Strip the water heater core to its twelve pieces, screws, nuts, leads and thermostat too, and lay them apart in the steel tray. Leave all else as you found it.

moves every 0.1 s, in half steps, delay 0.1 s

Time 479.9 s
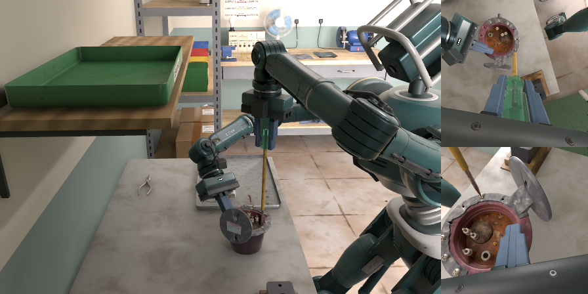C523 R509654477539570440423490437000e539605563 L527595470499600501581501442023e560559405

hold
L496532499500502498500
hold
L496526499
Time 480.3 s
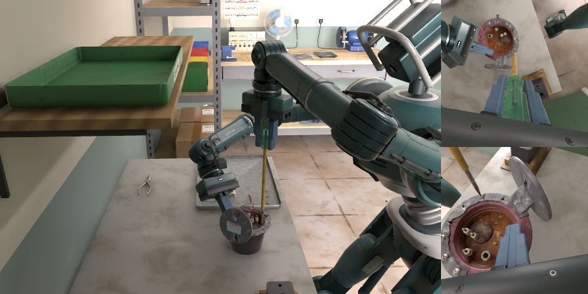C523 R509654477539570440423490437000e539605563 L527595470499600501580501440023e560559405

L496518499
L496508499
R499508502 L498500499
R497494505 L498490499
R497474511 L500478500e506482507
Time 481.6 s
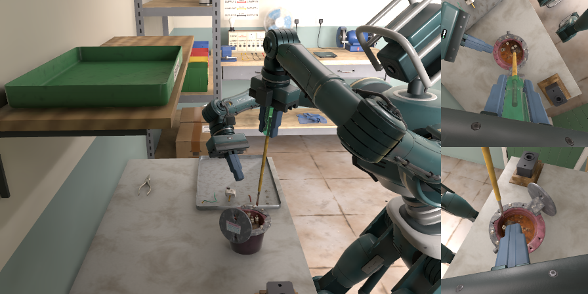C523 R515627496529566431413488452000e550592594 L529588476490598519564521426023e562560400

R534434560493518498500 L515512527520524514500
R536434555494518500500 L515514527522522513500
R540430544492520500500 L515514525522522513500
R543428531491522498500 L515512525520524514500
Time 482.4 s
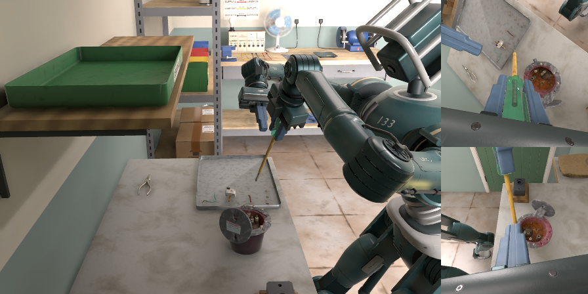C523 R530598509507558419403486482000e569584614 L535593487483585550531553421023e563572391

R513482470496508499500 L504504507
R509488479498506499500
R505494488
R501498498
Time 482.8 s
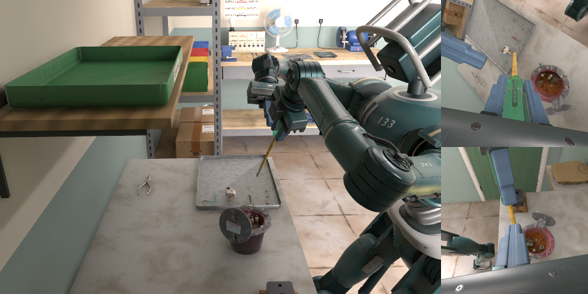C523 R534593503501556417401487489000e568581613 L536594489483582555525558422023e563574390

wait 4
R500502500
hold
hold
hold
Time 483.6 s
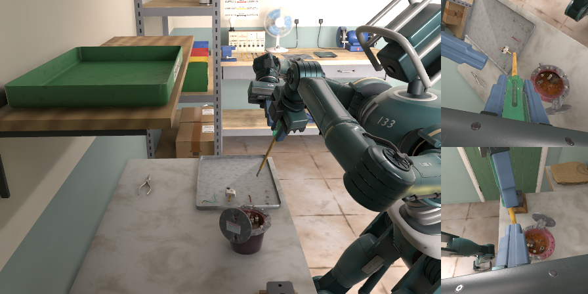C523 R534593502501556417401486490000e568581612 L536594489483582555525557422023e563574390

R500500500500500500526
hold
hold
hold
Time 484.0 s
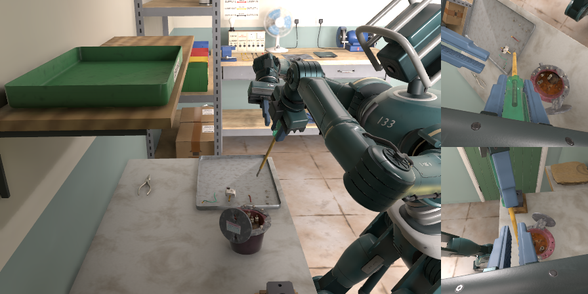C523 R534593502501556417401486490020e568581612 L536594489483582555525557422023e563574390

hold
hold
R500506490
R500516475
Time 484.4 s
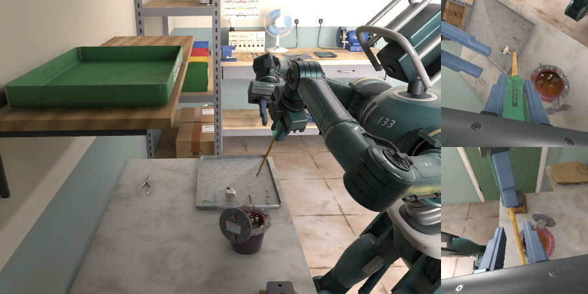C523 R534593502501556417401486490026e568581612 L536594489483582555525557422023e563574390

R501526463
R500530459
R501526463
R501520471
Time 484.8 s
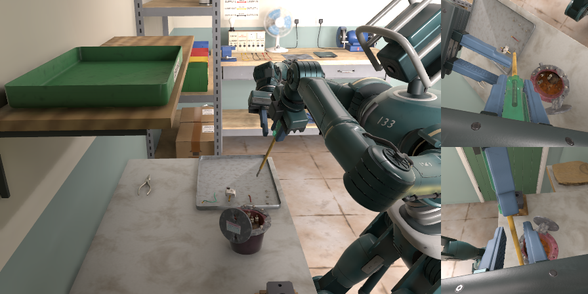C523 R534599493501556417401486489026e562581608 L536594489483582555525557422023e563574390

R500512482
hold
hold
hold
hold
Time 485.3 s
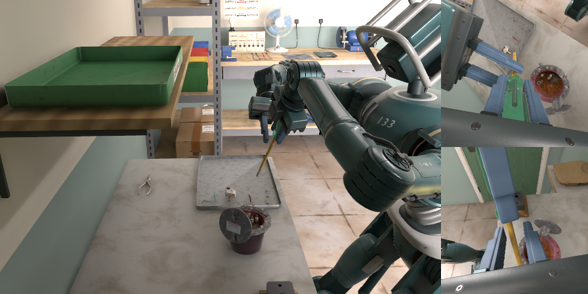C523 R534601491501556417401486490026e561581606 L536594489483582555525557422023e563574390

R500500500500500500474
hold
hold
hold
hold
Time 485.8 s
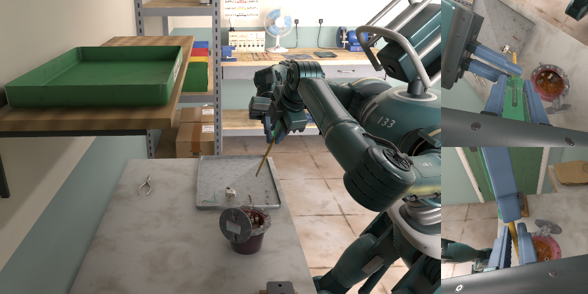C523 R534601491502556417401487489008e561581606 L535594489482582555525558422023e563574390

hold
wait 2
L504500501500502498521
hold
hold
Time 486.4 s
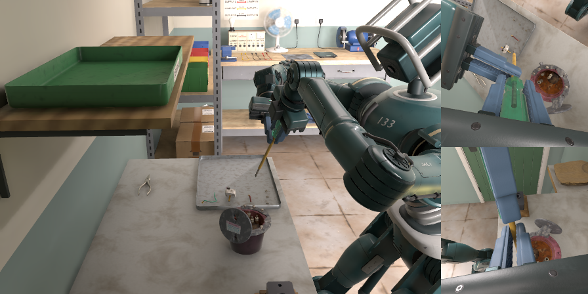C523 R534601491501556417401486490007e561581606 L536594489483582555525557422035e563574390

L500500500
hold
hold
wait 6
L504488493
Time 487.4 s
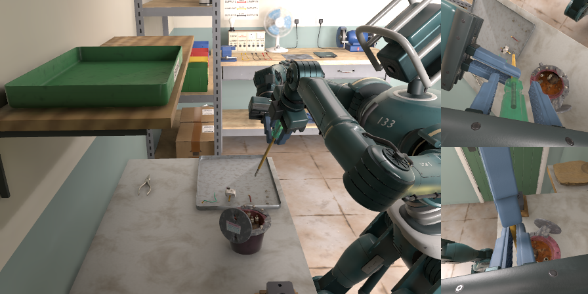C523 R534601491501556417401486490007e561581606 L536594489484582555525557422044e563574390

L506474482
L507460471e520484483
L510450467
L514444464
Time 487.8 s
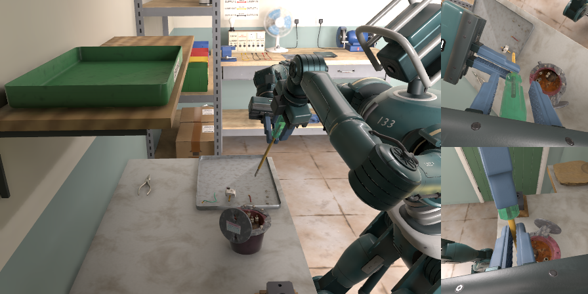C523 R534601491501556417401486490007e561581606 L537588485483582555525557422044e565572388

L511444462
L510450465
L509458471
L506474484
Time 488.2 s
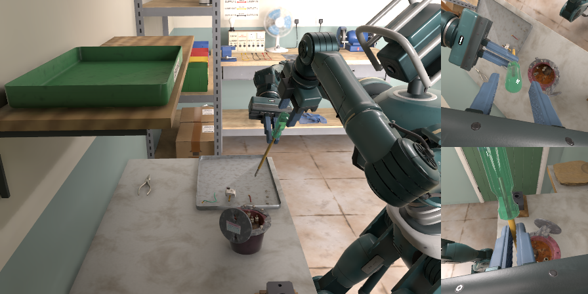C523 R534601491501556417401486490007e561581606 L540577477483582555525557422044e570569385

hold
hold
hold
R485502514504502501500 L500502500500500502540
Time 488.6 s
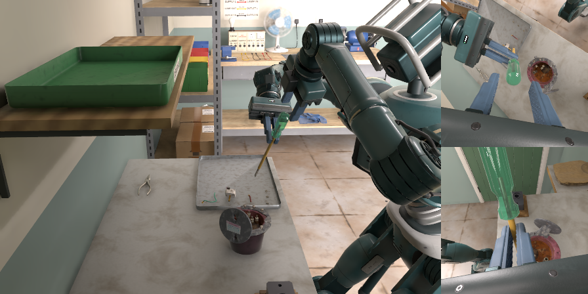C523 R534601491501556417401486490007e561581606 L540573475484582555525557422044e571568385

R467506531509504502500 L500502500500500502540
R446510549515504502500 L500500500500500500540
R431512563519506503500e507490504 L500500500500500498540
R419514572522506505500 L500500500500500500540
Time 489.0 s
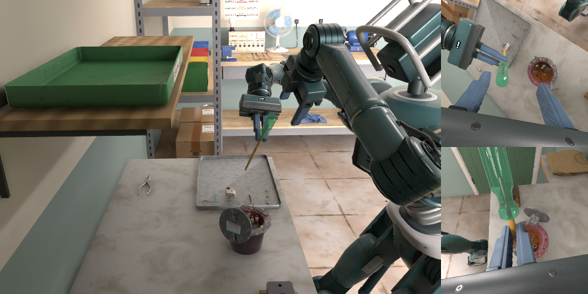C523 R525602499498563422401486491007e562581607 L540573475483582555525558422071e571568384

R414516577524508504500 L500502500500500500535
R412520578528508503500 L498510499501490496500
R412526578530508505500 L497520497502480491500
R416536577528510505500 L497532495501468487500
